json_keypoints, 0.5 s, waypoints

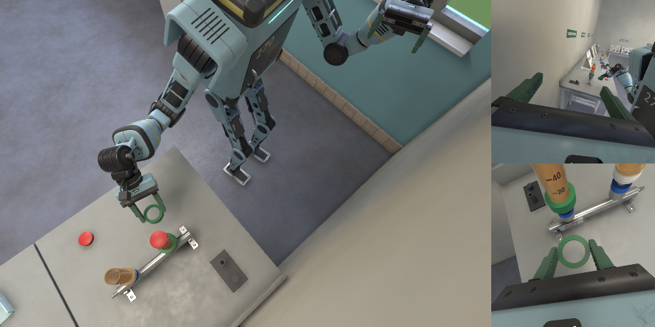R 105 -652 116, 58 -25 -78, -40 -92 0, 58. L 412 81 433, 7 -100 -7, -99 -6 -9, 110. Base. Camera 443 -631 941, -23 33 -92, 80 60 1
{"right": {"points": [35.1, -621.4, 208.9, 120.1, -615.8, 115.8, 89.1, -687.5, 115.9]}, "left": {"points": [404.5, 200.9, 440.9, 347.8, 77.6, 426.6, 477.0, 85.4, 438.5]}, "base": [0.0, 0.0, 0.000]}

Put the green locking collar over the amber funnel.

{"right": {"points": [86.3, -740.2, 340.1, 168.6, -759.2, 246.9, 120.8, -817.3, 246.8]}, "left": {"points": [404.7, 201.0, 440.1, 348.1, 77.6, 425.9, 477.3, 85.5, 437.6]}}
